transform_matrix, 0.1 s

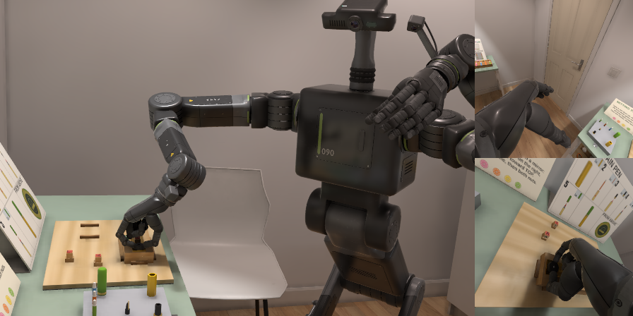R 470 -327 822, 0 0 -100, 56 -83 0, 9, tips 15 30 107, 19 64 108, 6 45 63, -10 41 57, -21 41 52. L 468 226 1211, 43 -60 -68, -86 -50 -10, 96, tips 15 12 123, 21 -106 124, 4 -106 125, -13 -107 122, -28 -104 102. Camera 1345 562 1320, -80 -56 -21, -59 81 7
right matrix: 0.832 0.555 0.004 0.470 0.555 -0.832 0.004 -0.327 0.006 -0.001 -1.000 0.822; gripper: 0.009; thumb: 0.015 0.030 0.107; index: 0.019 0.064 0.108; middle: 0.006 0.045 0.063; ring: -0.010 0.041 0.057; little: -0.021 0.041 0.052
left matrix: 0.278 -0.861 0.426 0.468 -0.627 -0.498 -0.598 0.226 0.727 -0.101 -0.679 1.211; gripper: 0.096; thumb: 0.015 0.012 0.123; index: 0.021 -0.106 0.124; middle: 0.004 -0.106 0.125; ring: -0.013 -0.107 0.122; little: -0.028 -0.104 0.102

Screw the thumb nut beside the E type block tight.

right matrix: 0.958 0.288 0.004 0.471 0.288 -0.958 0.003 -0.325 0.005 -0.001 -1.000 0.821; gripper: 0.000; thumb: 0.020 0.048 0.098; index: 0.021 0.046 0.097; middle: 0.006 0.045 0.064; ring: -0.010 0.042 0.057; little: -0.021 0.042 0.051
left matrix: 0.277 -0.862 0.426 0.468 -0.627 -0.498 -0.599 0.226 0.728 -0.101 -0.678 1.211
